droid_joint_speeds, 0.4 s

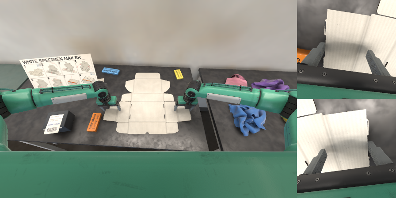R joints 66 48 -96 106 68 -71 61, 508 -230 830, -1 3 -100, 0 -100 -3, 93. L joints 67 51 -98 106 69 -68 61, 507 247 829, 0 -4 -100, 1 -100 4, 92. Torso joints 718. Base. Head 0 55. Camera 127 0 1498, 57 0 -82, 0 -100 0

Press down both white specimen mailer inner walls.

[0.10, -0.04, 0.02, 0.07, 0.07, -0.10, 0.09, 0.18, 0.08, -0.04, 0.05, 0.08, 0.06, -0.13, 0.07, 0.18, 0.001, 0.000, 0.000, 0.000, 0.00, 0.00]
